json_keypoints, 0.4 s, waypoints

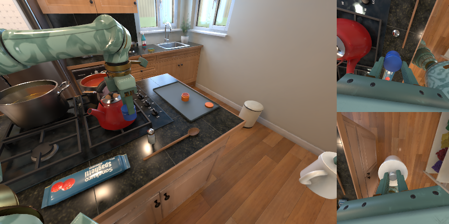R 409 -289 249, 0 -1 -100, -34 -94 1, 20. L 408 291 248, -1 0 -100, -57 -82 1, 47. Base. Head 21 39. Camera 132 32 508, 72 28 -63, 37 -93 0
{"right": {"points": [408.6, -287.8, 368.7, 415.5, -269.7, 248.6, 401.9, -307.3, 248.8]}, "left": {"points": [408.8, 291.4, 368.3, 388.4, 263.6, 248.6, 426.8, 318.7, 248.1]}, "base": [0.0, 0.0, 0.000], "head": [0.375, 0.681]}

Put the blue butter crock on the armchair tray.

{"right": {"points": [410.1, -288.6, 368.9, 413.4, -279.7, 248.8, 406.6, -298.5, 248.9]}, "left": {"points": [410.1, 290.8, 368.3, 392.4, 267.2, 248.6, 425.1, 314.1, 248.1]}, "base": [-51.9, 34.6, 0.003]}
